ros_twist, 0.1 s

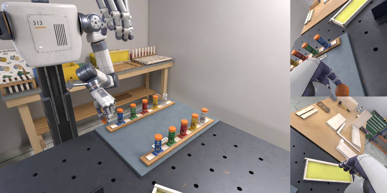R 633 30 1337, 0 0 -100, 100 0 0, 96, tips 15 -12 123, 21 106 124, 4 106 125, -13 107 122, -28 104 102. L 425 73 953, 1 -1 -100, -97 -26 0, 10, tips 15 -30 124, 15 -66 125, 7 -44 69, -10 -40 61, -21 -40 55. Base. Camera 1039 -214 1378, -69 59 -43, 65 76 1

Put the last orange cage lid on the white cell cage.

right_twist: {linear: {x: 0.000, y: 0.000, z: 0.000}, angular: {x: 0.00, y: 0.00, z: 0.00}}
right_gripper: {position: 0.096}
right_thumb: {thumb_x: 0.000, thumb_y: 0.000, thumb_z: 0.000}
right_index: {index_x: 0.000, index_y: 0.000, index_z: 0.000}
right_middle: {middle_x: 0.000, middle_y: 0.000, middle_z: 0.000}
right_ring: {ring_x: 0.000, ring_y: 0.000, ring_z: 0.000}
right_little: {little_x: 0.000, little_y: 0.000, little_z: 0.000}
left_twist: {linear: {x: -0.005, y: 0.221, z: 0.131}, angular: {x: 0.04, y: 0.04, z: 0.09}}
left_gripper: {position: 0.000}
left_thumb: {thumb_x: 0.000, thumb_y: 0.000, thumb_z: 0.000}
left_index: {index_x: 0.000, index_y: 0.000, index_z: 0.000}
left_middle: {middle_x: 0.000, middle_y: 0.000, middle_z: 0.000}
left_ring: {ring_x: 0.000, ring_y: 0.000, ring_z: 0.000}
left_little: {little_x: 0.000, little_y: 0.000, little_z: 0.000}
cmd_vel: {linear: {x: 0.000, y: 0.000}, angular: {z: 0.00}}
